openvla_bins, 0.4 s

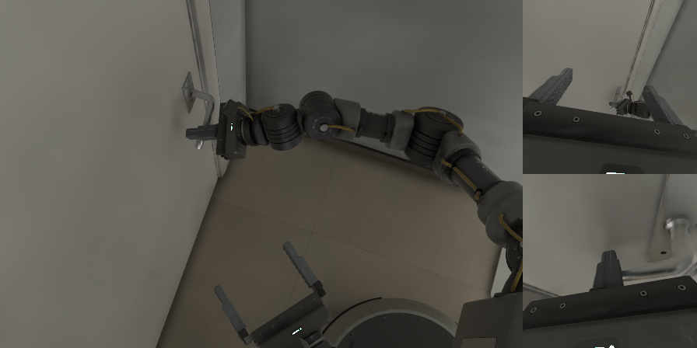R -146 -85 1476, -90 4 43, 7 -97 23, 0. L -8 145 1030, -54 -80 26, 84 -50 21, 110. Camera 2403, 2 -24 -97

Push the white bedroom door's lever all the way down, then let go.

129 126 133 128 128 128 0 128 129 128 128 128 128 255
